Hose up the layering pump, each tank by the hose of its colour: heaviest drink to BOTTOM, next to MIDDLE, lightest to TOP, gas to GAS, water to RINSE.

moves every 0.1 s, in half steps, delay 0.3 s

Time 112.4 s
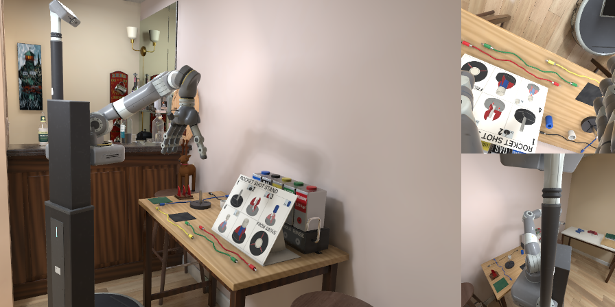C509 R459554596500600500420500560152t500408676i530590678m500590678r470590678e422487687

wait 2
R502500502500498500500
R504504504500494498500
R507506507502492496500
R511508511505490494500
R513510513503486494500
R514512516503482492500
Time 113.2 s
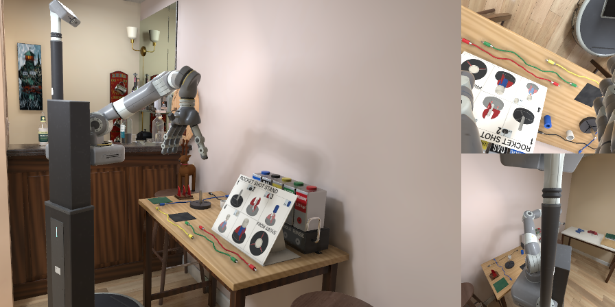C509 R460555597501600501418501557152t500408676i530590678m500590678r470590678e422486687

R518514520505480490500
R521516524505478488500
R525516529505474488500e485480504
R528516535505472487500e484476502
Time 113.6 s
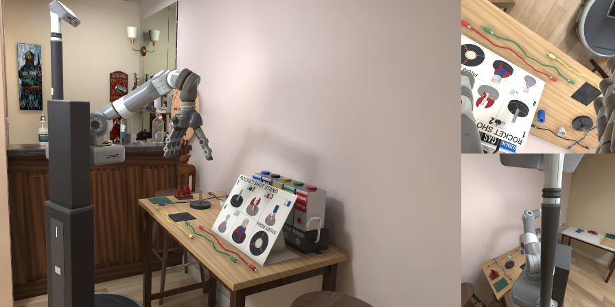C509 R464557600507600505411504546152t500408676i530590678m500590678r470590678e420485688

R532516538504470484500e483478504
R535518544504466482500e483478506
R539518550504464480500e481476508
R540516557502464478500e479474508
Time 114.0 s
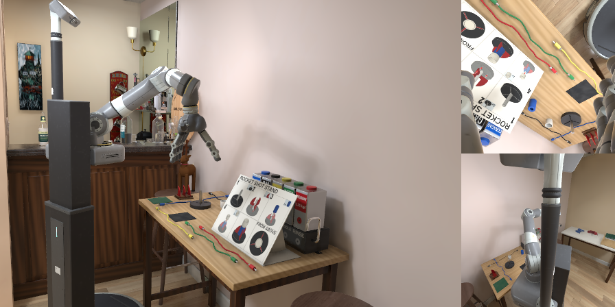C509 R470561608515598511404512526152t500408676i530590678m500590678r470590678e417480689

R541514565503462476500e477474510
R543512571501460476500e475474507
R546508577499460474500e473472507
R545506585499458472500e471470507
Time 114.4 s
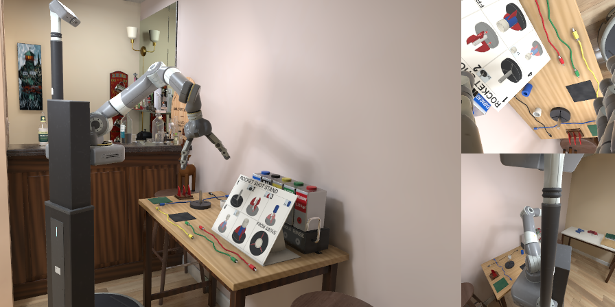C509 R479565621527594519404528498152t500408676i530590678m500590678r470590678e413475690

R544502591497458472500e471470507
R544498599495458469500e467470508
R541496609495456467500e465470508
R536494615493456467500e463470506
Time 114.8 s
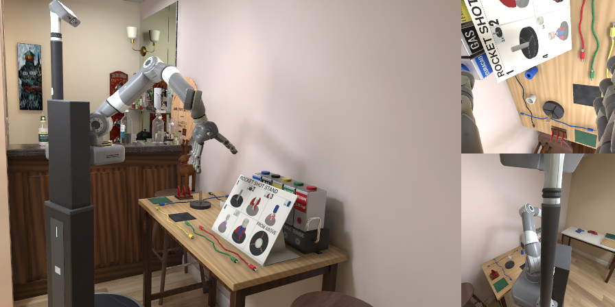C509 R490566640538588529417546468152t500408676i530590678m500590678r470590678e407469692

R532490618490458467500e461468506
R525492619487460468500e459470506
R517492619485462470500e462472502
R512492616485464472500e462474502
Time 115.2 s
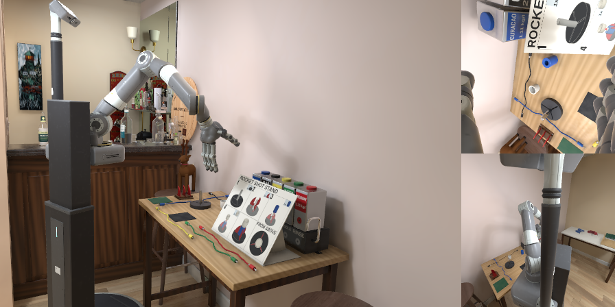C509 R498565665548579539447561441152t500408676i530590678m500590678r470590678e399462693

R504492615483466472500e462476502
R497490618481466472500e460476502
R489486622479466472500e458476501
R479484618477466473500e455476503
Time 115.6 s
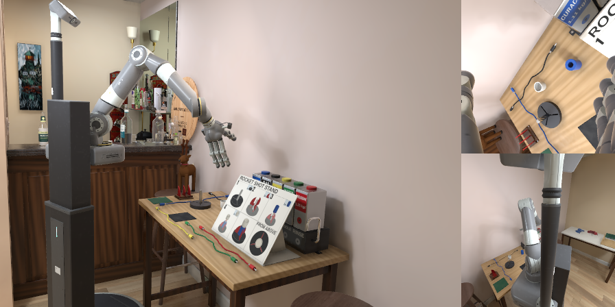C509 R501563692553573544481560423152t500408676i530590678m500590678r470590678e390456694

R471482618475466473500e453478503
R463480617471464473500e451478503
R456480610467464472500e449480503
R460476592461466470500e451482505
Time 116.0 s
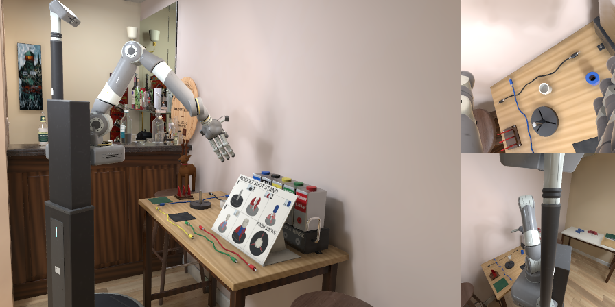C509 R497560718556569545515545412152t500408676i530590678m500590678r470590678e380451695

R471474567457468469500e455484503
R481470546453470469500e461488504
R491468527451476469500e466490502
R496470520453480471500e472492503
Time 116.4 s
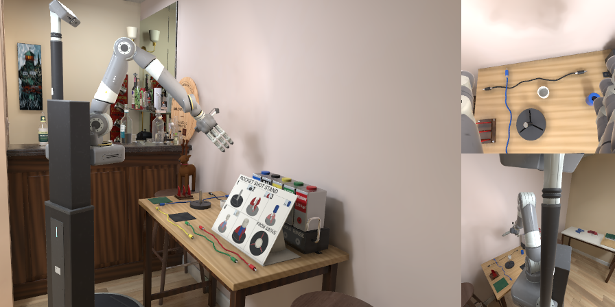C509 R489555737560568541543516411152t500408676i530590678m500590678r470590678e372448695

R497478514456486477500e482496502
R498492514461494486500e498500502
R502508514475502493500e518504502
R502530514490510503500e534508498
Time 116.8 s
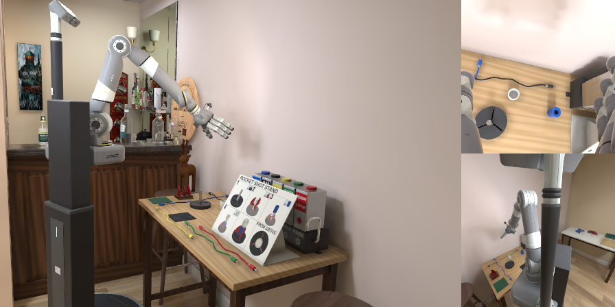C509 R487549743570566526557469424152t500408676i530590678m500590678r470590678e364445696

R502536514497516506500e543512493
R498536514501516508500e545514489
R495532513503516510500e542514486
R493530513503516510500e540516484
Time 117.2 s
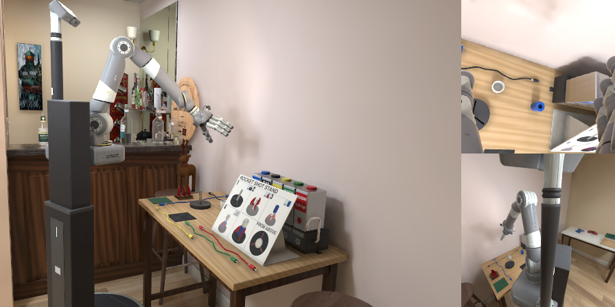C509 R487553746572568514552460425152t500408676i530590678m500590678r470590678e370447695

R491526513503516508500e540516480
R489522511505516509500e537516478
R487516509505514511500e533516475
R485510508505514511500e531516473
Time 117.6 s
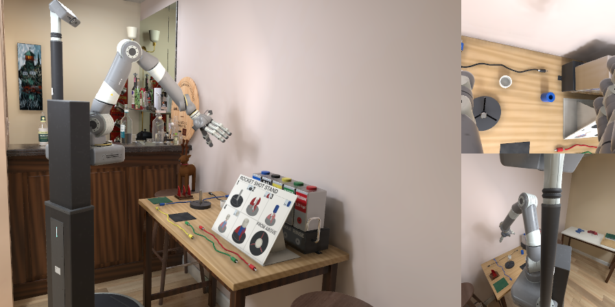C509 R486560749568573506545465418152t500408676i530590678m500590678r470590678e379450692

R485506508505514511500e529516473
R485504508505512511500e527516471
R485500506505510509500e525516471
R487494505507512509500e521514470
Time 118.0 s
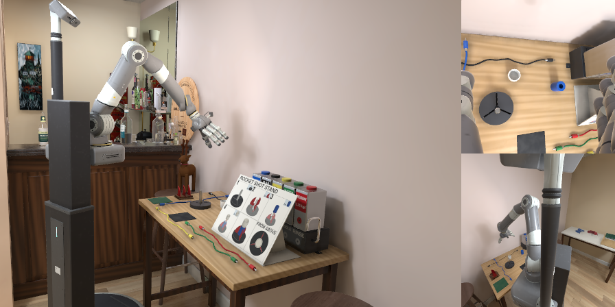C509 R482563750563578502538472412152t500408676i530590678m500590678r470590678e386454686

R487492505507512509500e519516470
R485490504505510509500e519516470
R486488502505508509500e515514471
R488486501505508507500e513512473
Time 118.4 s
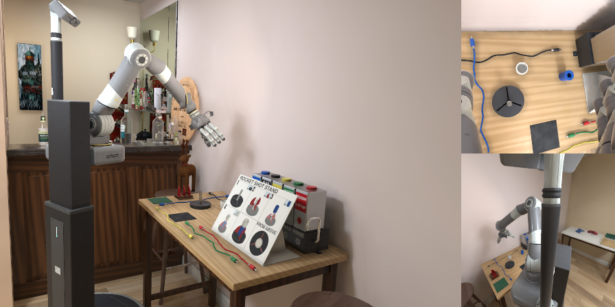C509 R479562752557582501532478408152t500408676i530590678m500590678r470590678e391457680

R488484499505508507500e513514473
R490484499503506506500e511512475
R490484499503506506500e509512477
R490484499504506504500e508512479
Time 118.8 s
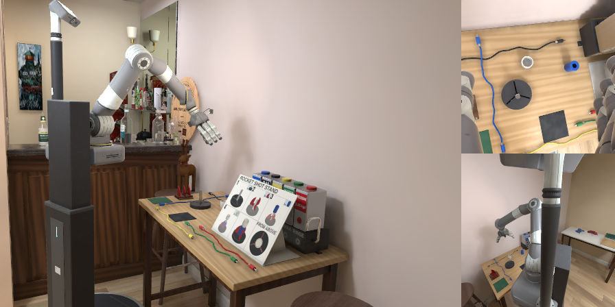C509 R476559752553585500527484405152t500408676i530590678m500590678r470590678e394460674

R492484497504504504500e506510481
R494486497504504504500e506508483
R494486497504504504500e504506484
R494488499e503506488
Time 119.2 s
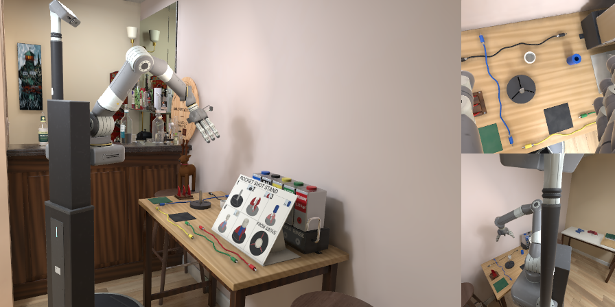C509 R473555751549587501524487404152t500408676i530590678m500590678r470590678e395462669

R496490498502502502500e503506490
R496492498502502502500e503504492
R498494498e501502494
Re500502498
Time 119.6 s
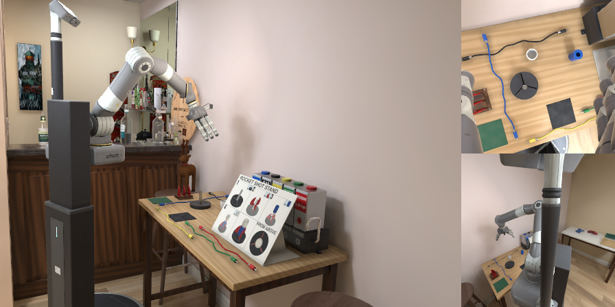C509 R472553751547588502522490403152t500408676i530590678m500590678r470590678e396464666

R498500500500502500500
hold
hold
hold
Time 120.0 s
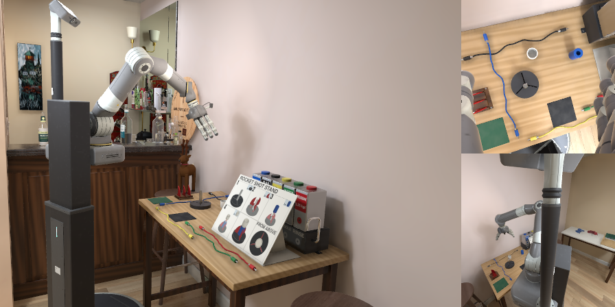C509 R472552751547588502521491403152t500408676i530590678m500590678r470590678e396464665

B500500499
B500500496
B500500491
B500500485
B500500479
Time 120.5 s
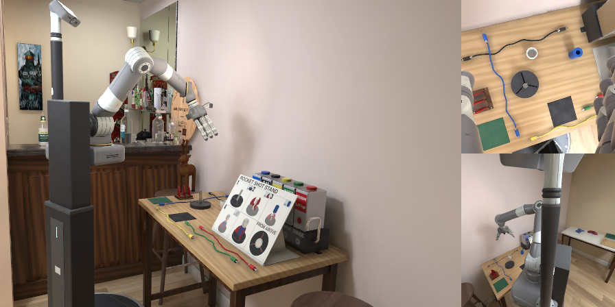C509 R472552750547588501520491403152t500408676i530590678m500590678r470590678e396464665

B500500473
B500500468
R502498498 B500500464
B500500459
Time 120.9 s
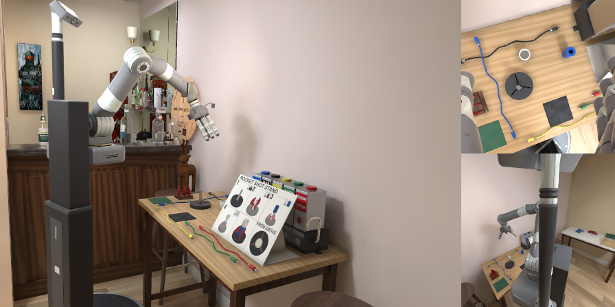C509 R476552741547588498514491401152t500408676i530590678m500590678r470590678e395464661

B500500454
B500500449
B500500445
B500500441
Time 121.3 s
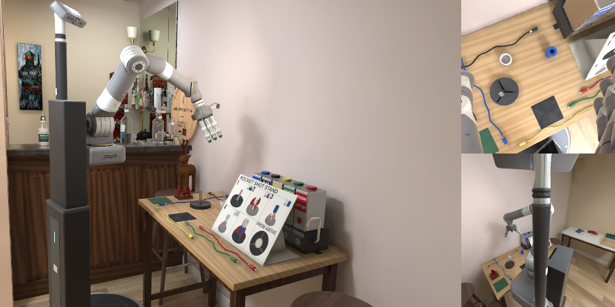C509 R483552722546588492502491400152t500408676i530590678m500590678r470590678e392464653

B500500437
R500500498 B500500434
B500500431
B500500427
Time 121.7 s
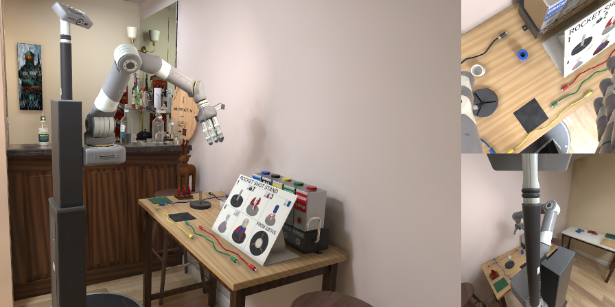C509 R489552694544588484484491402152t500408676i530590678m500590678r470590678e386464643

B500500424
B500500422
B500500421
B500500419
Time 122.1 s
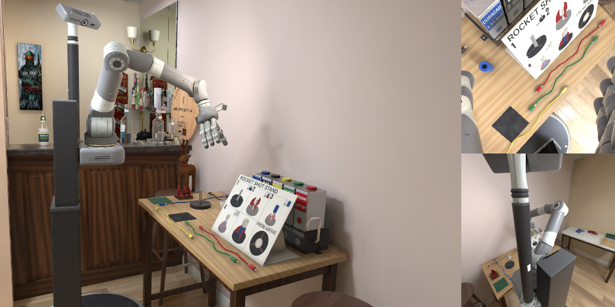C509 R488552658540588475462491408152t500408676i530590678m500590678r470590678e377464631

B500500417
B500500416
B500500416
B500500415
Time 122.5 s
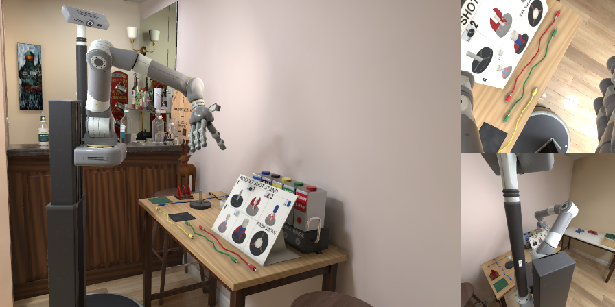C509 R478552620532588466441491420152t500408676i530590678m500590678r470590678e364464621

B500500416
B500500416
B500500417
B500500418
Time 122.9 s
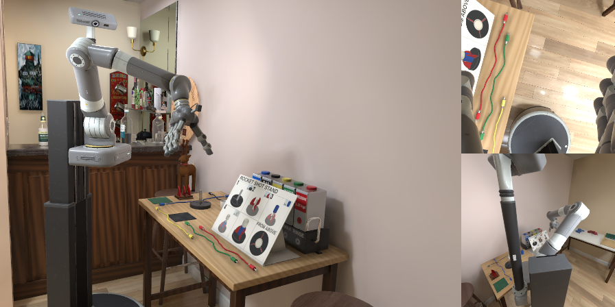C509 R458552584522588459422491438152t500408676i530590678m500590678r470590678e348464615

B500500420
B500500422
B500500424
B500500427
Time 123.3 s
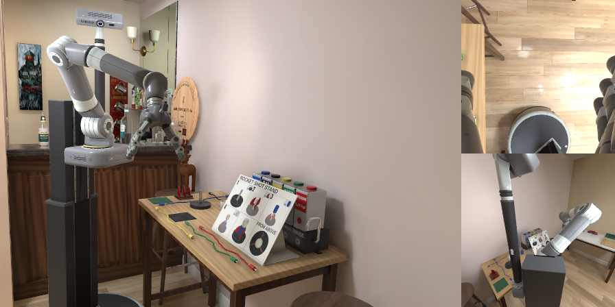C509 R430552555511588454409491460152t500408676i530590678m500590678r470590678e331464613

B500500430
B500500433
B500500436
B500500440
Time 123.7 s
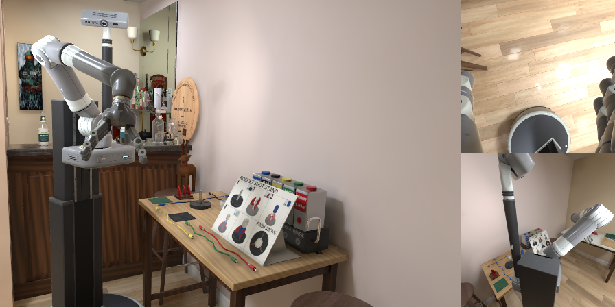C509 R400552536500588453402491482152t500408676i530590678m500590678r470590678e316464614

B500500445
B500500449
R502500502 B500500453
B500500458
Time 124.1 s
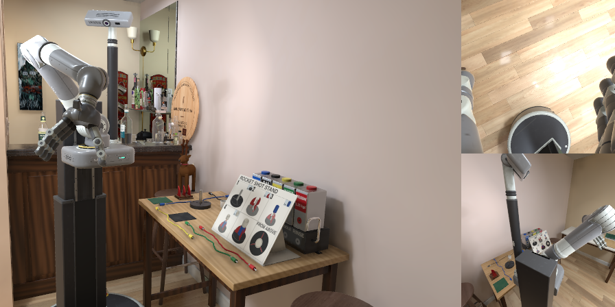C509 R372552525492588454400491500152t500408676i530590678m500590678r470590678e305464618

B500500463
B500500468
R502500500 B500500474
B500500479
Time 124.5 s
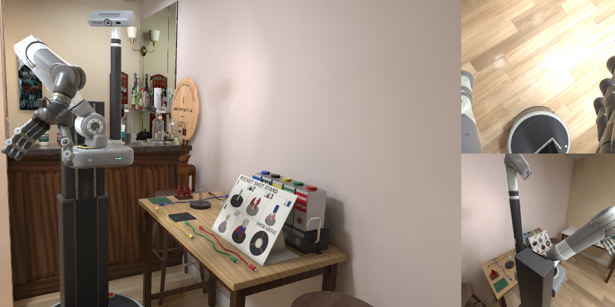C509 R354552522486588455401491512152t500408676i530590678m500590678r470590678e299464621

B500500484
B500500489
hold
R503500501 B502500500
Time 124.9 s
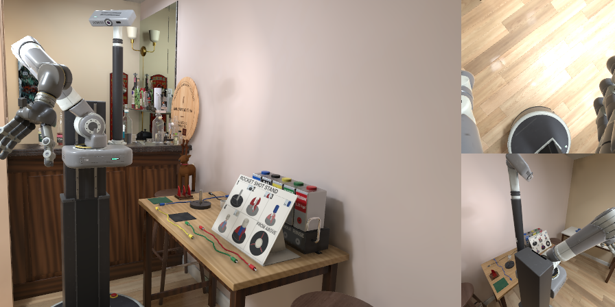C509 R341552520483588456402491520152t500408676i530590678m500590678r470590678e293464624

B508500503
B516500505
B524500507
B531500510
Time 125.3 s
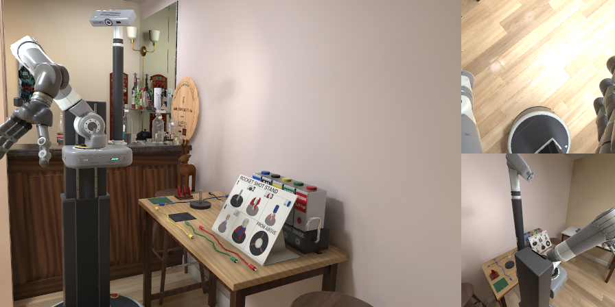C509 R341552520482588456403491521152t500408676i530590678m500590678r470590678e294464623

B538500512
B544501514
B550501516
B555501515
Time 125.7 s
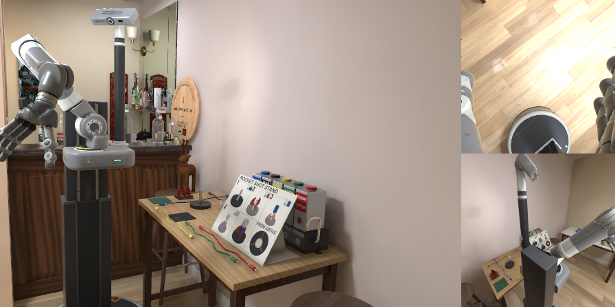C509 R350552510483588456402491519152t500408676i530590678m500590678r470590678e299464615

B560501516
B563501518
B566501519
R502500500 B569501521
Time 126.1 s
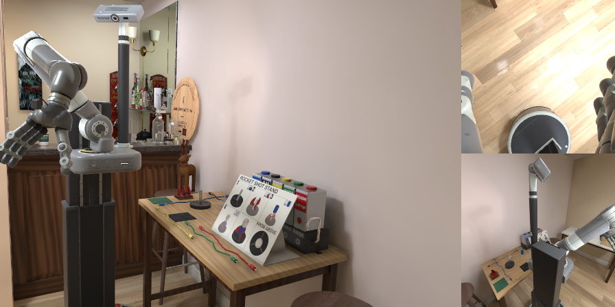C509 R373552489486588455401491513152t500408676i530590678m500590678r470590678e318464589

B570501521
B570501521
B570502521
B568502521
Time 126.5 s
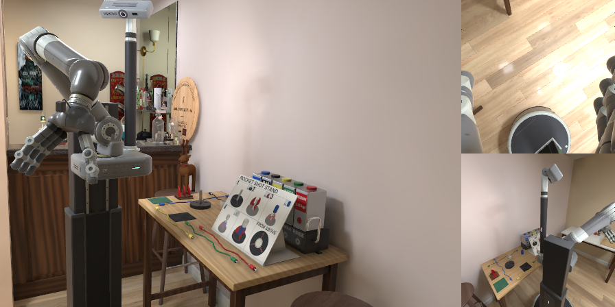C509 R400552466488588454401491507152t500408676i530590678m500590678r470590678e339464562

B566501518
R498500500 B564501517
B560501518
B555501516
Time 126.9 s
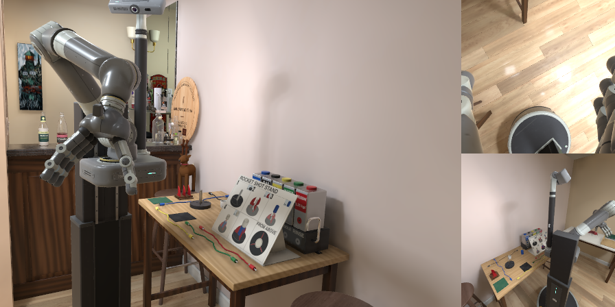C509 R429552444491588454400490501152t500408676i530590678m500590678r470590678e362464537

B550501514
B545501513
B538501511
B531500508
